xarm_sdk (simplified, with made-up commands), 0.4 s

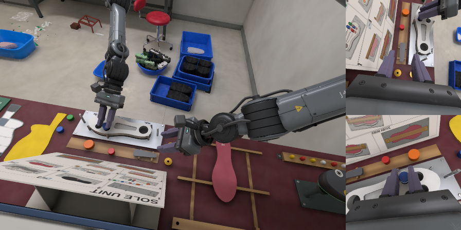R 510 56 71, 62 42 -67, 56 -83 0, 24. L 408 290 167, 44 -54 -72, -78 -62 0, 40. Base. Camera 580 458 646, -44 -39 -81, -76 64 10
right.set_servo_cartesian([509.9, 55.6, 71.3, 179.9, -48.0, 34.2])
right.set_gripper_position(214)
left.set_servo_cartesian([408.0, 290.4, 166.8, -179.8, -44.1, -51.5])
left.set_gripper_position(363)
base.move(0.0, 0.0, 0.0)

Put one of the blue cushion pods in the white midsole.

right.set_servo_cartesian([509.4, 57.0, 56.6, 180.0, -48.0, 34.1])
right.set_gripper_position(0)
left.set_servo_cartesian([407.5, 290.4, 167.0, -179.8, -44.1, -51.6])
